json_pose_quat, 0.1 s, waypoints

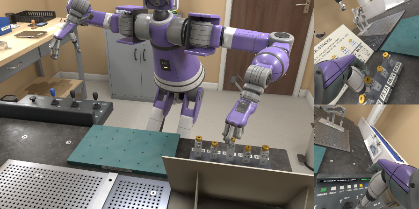R 350 -333 273, 0 0 -100, 95 -30 0, 96, tips 15 -12 123, 21 106 124, 4 106 125, -13 107 122. L 406 457 116, -2 0 -100, -98 17 1, 27, tips 15 -26 125, 24 -68 126, 7 -68 126, -10 -40 66. Camera 1225 640 695, -76 -44 -48, -50 87 -1
{"right": {"position": [0.350, -0.333, 0.273], "rotation": [0.001, 0.805, 0.593, 0.002], "gripper": 0.096, "thumb": [0.015, -0.012, 0.123], "index": [0.021, 0.106, 0.124], "middle": [0.004, 0.106, 0.125], "ring": [-0.013, 0.107, 0.122]}, "left": {"position": [0.406, 0.457, 0.116], "rotation": [0.006, 0.643, -0.765, -0.005], "gripper": 0.027, "thumb": [0.015, -0.026, 0.125], "index": [0.024, -0.068, 0.126], "middle": [0.007, -0.068, 0.126], "ring": [-0.010, -0.040, 0.066]}}

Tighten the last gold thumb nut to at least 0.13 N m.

{"right": {"position": [0.350, -0.332, 0.272], "rotation": [0.001, 0.804, 0.594, 0.002]}, "left": {"position": [0.406, 0.456, 0.116], "rotation": [0.005, 0.771, -0.637, -0.003], "thumb": [0.015, -0.025, 0.125], "middle": [0.007, -0.068, 0.125], "ring": [-0.010, -0.040, 0.065]}}
